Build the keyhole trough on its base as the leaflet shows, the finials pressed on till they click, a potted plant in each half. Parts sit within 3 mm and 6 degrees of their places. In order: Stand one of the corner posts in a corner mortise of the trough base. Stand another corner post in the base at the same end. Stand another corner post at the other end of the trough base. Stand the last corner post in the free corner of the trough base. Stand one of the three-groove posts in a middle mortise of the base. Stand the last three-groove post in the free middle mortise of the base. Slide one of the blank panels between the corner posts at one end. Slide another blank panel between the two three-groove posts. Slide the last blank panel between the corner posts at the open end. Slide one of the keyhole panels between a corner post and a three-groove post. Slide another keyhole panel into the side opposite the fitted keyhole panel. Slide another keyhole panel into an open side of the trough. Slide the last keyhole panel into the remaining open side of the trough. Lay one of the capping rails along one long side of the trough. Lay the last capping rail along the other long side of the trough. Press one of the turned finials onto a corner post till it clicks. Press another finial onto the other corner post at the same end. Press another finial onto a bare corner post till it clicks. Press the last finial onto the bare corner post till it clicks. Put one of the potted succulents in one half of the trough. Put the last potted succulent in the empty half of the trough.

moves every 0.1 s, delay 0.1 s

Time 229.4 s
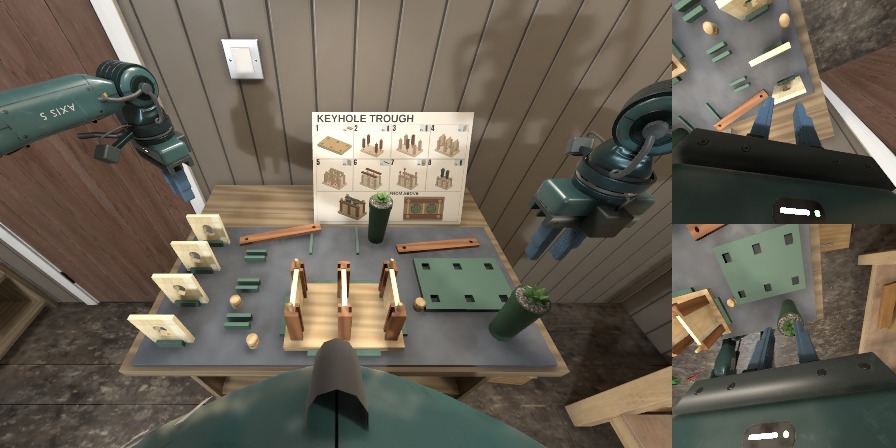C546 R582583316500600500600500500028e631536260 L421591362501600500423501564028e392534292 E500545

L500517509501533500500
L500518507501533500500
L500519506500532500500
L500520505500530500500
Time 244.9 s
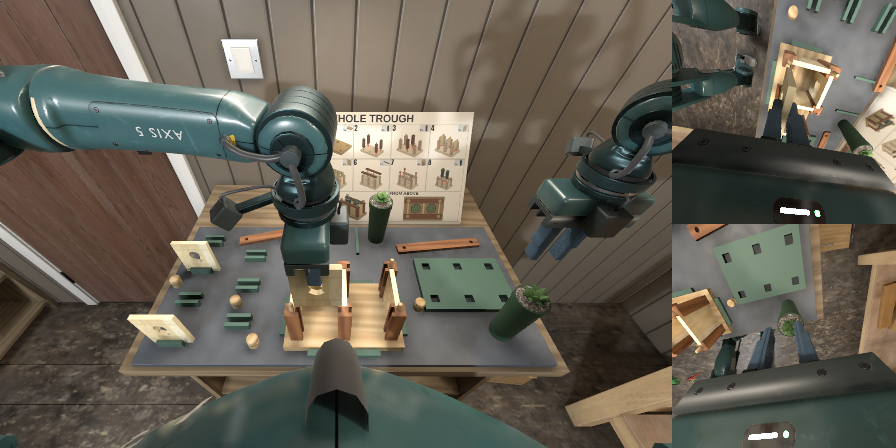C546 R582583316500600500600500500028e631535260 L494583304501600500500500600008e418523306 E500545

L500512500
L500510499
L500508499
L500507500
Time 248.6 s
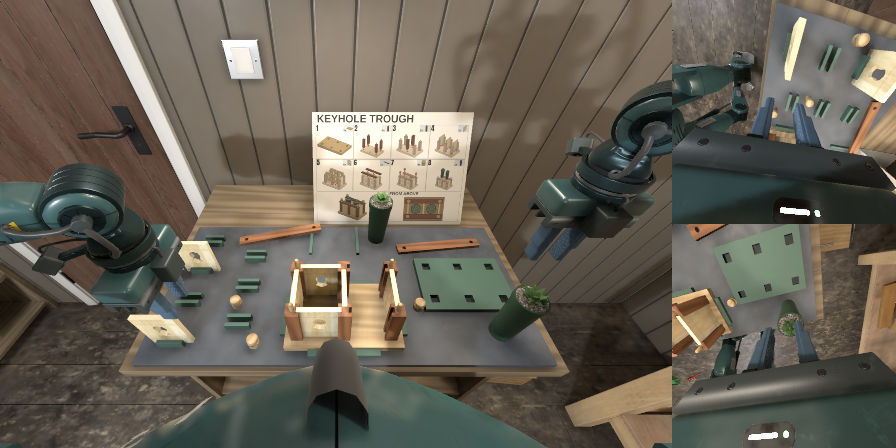C546 R582584316500600500600500500028e631535260 L434600304502600501500499600028e372536265 E500545

L465512499
L479515500
L491516501
L498510501
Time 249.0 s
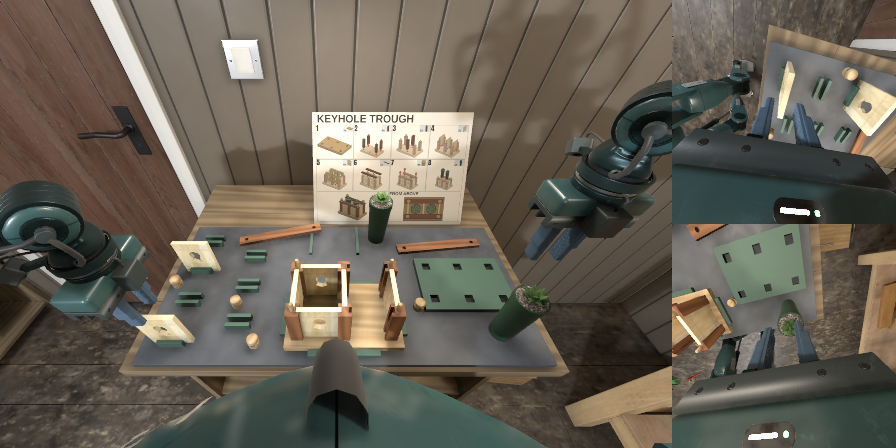C546 R582584316500600500600500500028e631535260 L422606303501600501499499600028e368539251 E500545

L500504500
hold
hold
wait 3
L500511500
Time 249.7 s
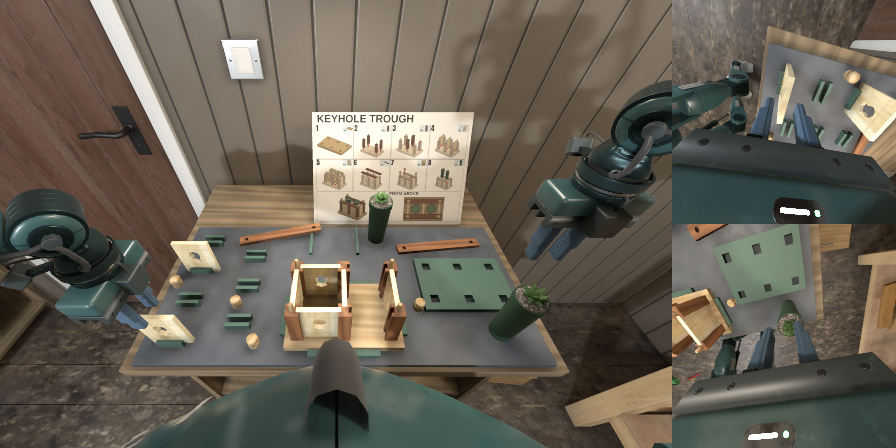C546 R582584316500600500600500500028e631535260 L421608303501600501499499600028e368539251 E500545

L500521500
L500522500
L500516501
L500509500
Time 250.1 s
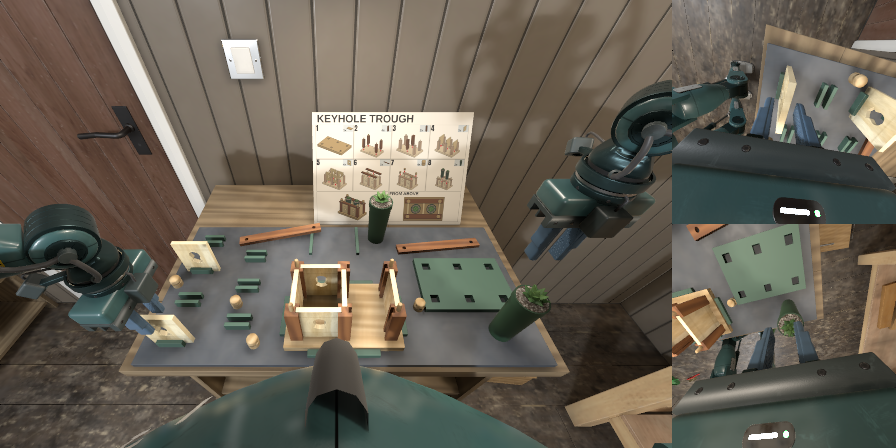C546 R582584316500600500600500500028e631535260 L421614304501600501499499600028e368540253 E500545

L500503500
hold
L500500500499500500472
hold
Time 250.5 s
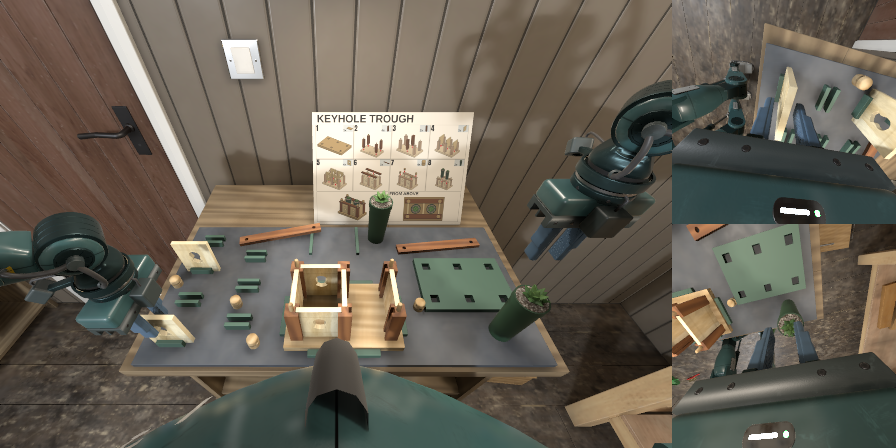C546 R582584316500600500600500500028e631535260 L421617304501600501499499600028e368541253 E500545

L500500500500500500500
hold
hold
hold
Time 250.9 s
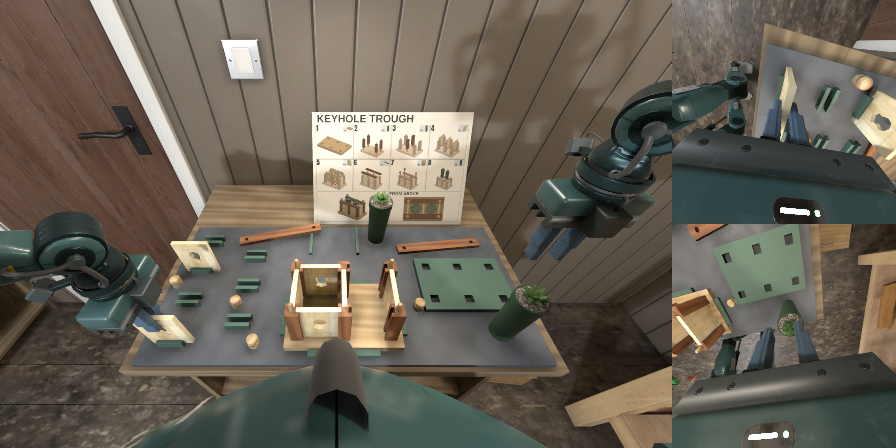C546 R582584316500600500600500500028e631535260 L421617304501600500499500600009e368541254 E500545

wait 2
L500489500
L500476500
L503463500
Re499500500 L509455500e500489501
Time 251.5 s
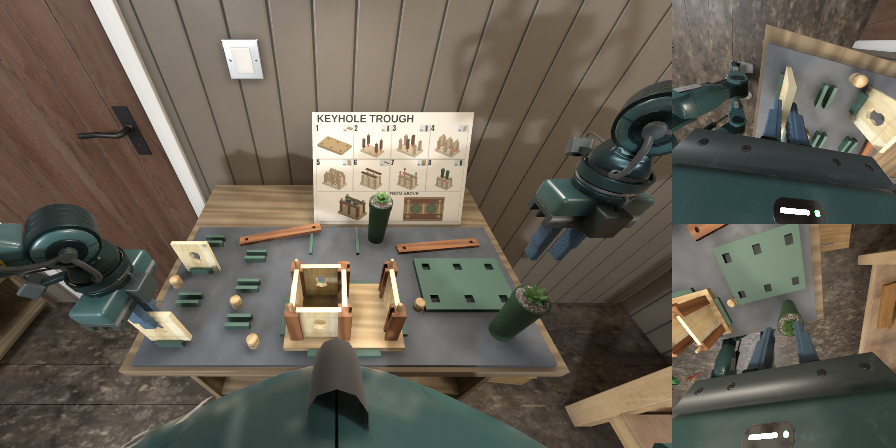C546 R582584316500600500600500500028e631535260 L421612304501600500499500600008e368540252 E500545

L520454501e504485513
L532459501e508486527
L542468501e514484538
L550477501e519484546
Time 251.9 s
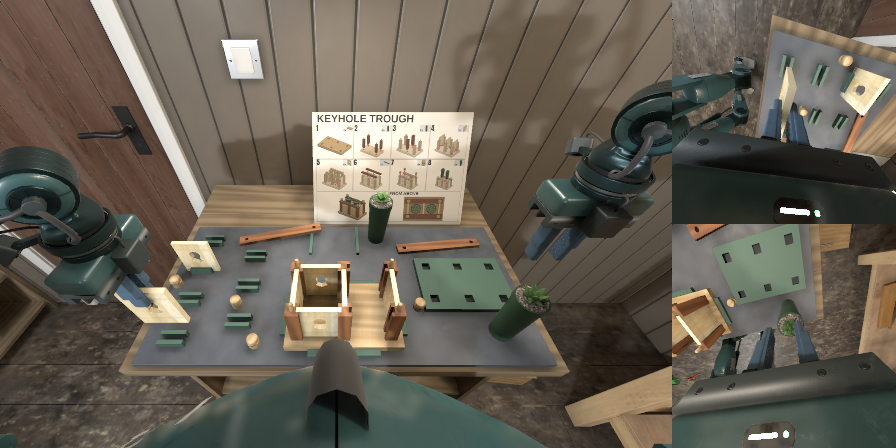C546 R582584316500600500600500500028e631535260 L429593304501600500499500600008e369535257 E500545

L552482501e527482549
L554484501
L554485501
L554485501
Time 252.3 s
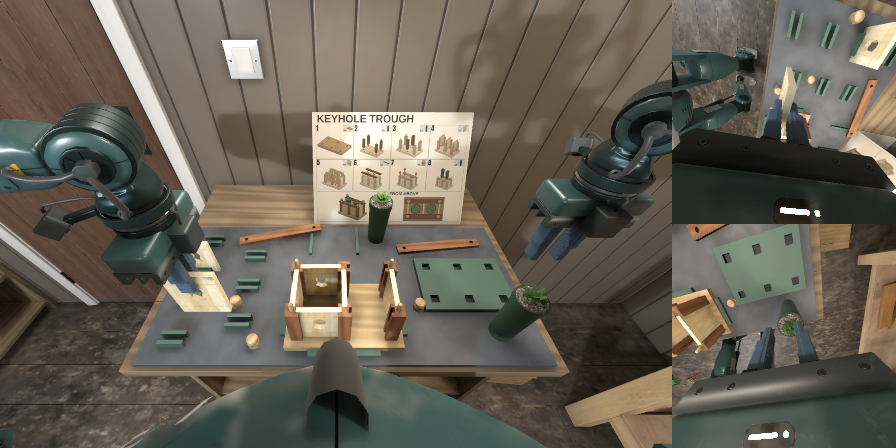C546 R582584316500600500600500500028e631535260 L452584304500600500500500600008e380527278 E500545

L554485501
L554485501e548481534
L554484501
L554484501
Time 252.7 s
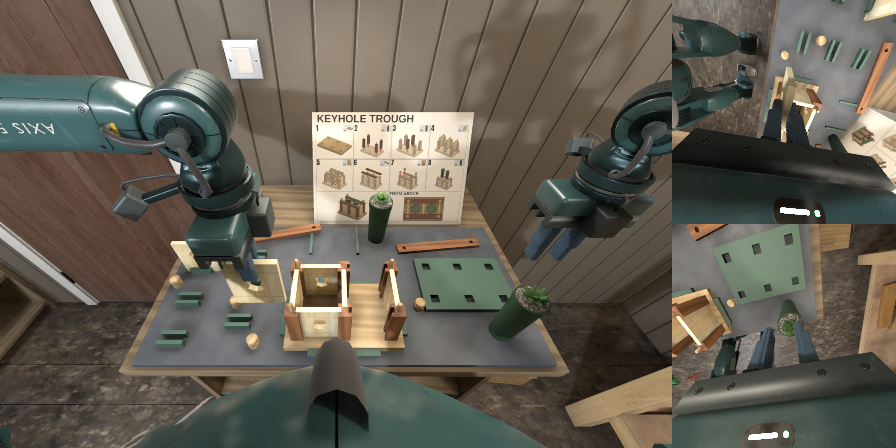C546 R582584316500600500600500500028e631535260 L475578304501600500500500600008e400520295 E500545

L554485501
L553486501
L553488501
L550493501
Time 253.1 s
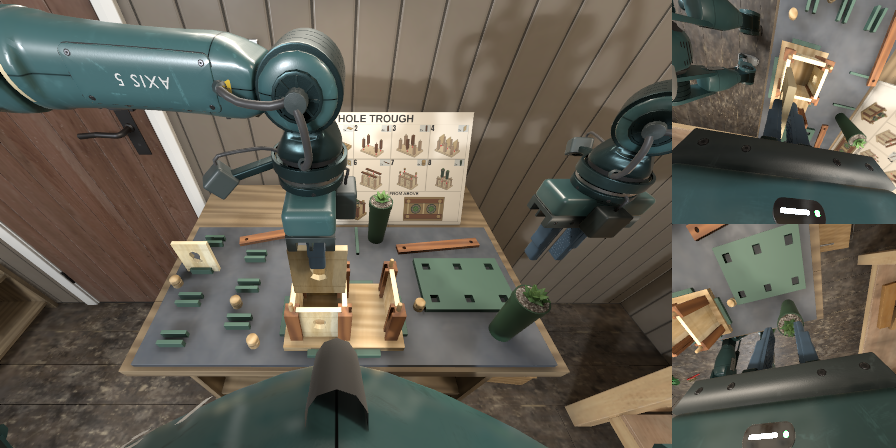C546 R582584316500600500600500500028e631535260 L498571304501600499500501600008e422514305 E500545

L539509501
L525523500e525507505
L512527501
L504522501
